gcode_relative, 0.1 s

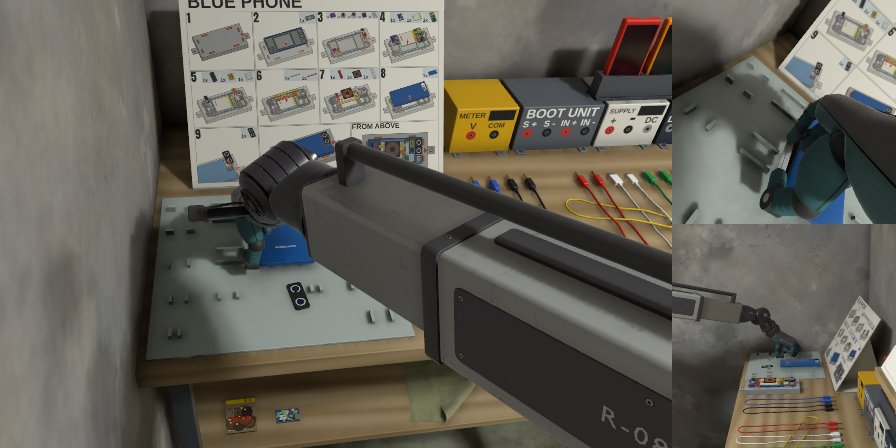R 599 -459 16, 7 2 -100, 47 -88 1, 14, tips 17 23 104, 17 73 105, 7 33 73, -8 29 66, -17 30 58. Base. Camera 356 107 588, 15 -74 -65, -97 -25 6

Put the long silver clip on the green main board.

G91 G1 X-0.3 Y-0.1 Z5.5 A0.0 B0.0 C0.0 S0.1
